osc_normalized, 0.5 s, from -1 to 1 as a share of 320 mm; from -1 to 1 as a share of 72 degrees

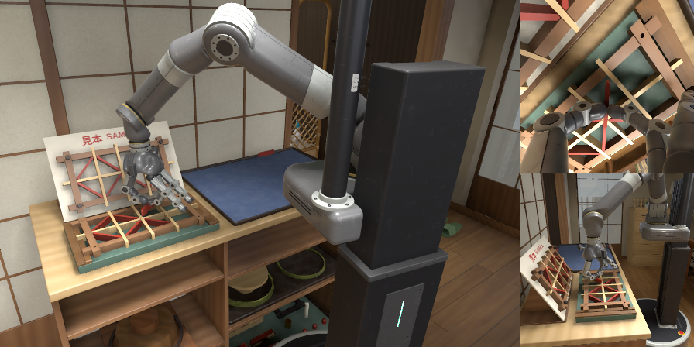R 407 497 873, -2 -3 -100, -55 -84 3, 0, tips 0 -13 159, 30 122 160, 0 9 161, -30 125 157. Base. Camera -650 575 1432, 84 -36 -41, -38 -93 3

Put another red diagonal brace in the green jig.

[0.010, -0.002, -0.015, 0.025, 0.024, 0.000, 1.00, 0.000, 0.000, 0.000, 0.000, 0.000, 0.000, 0.000, 0.000, 0.000, 0.000, 0.000, 0.000, 0.000, 0.000, 0.000]
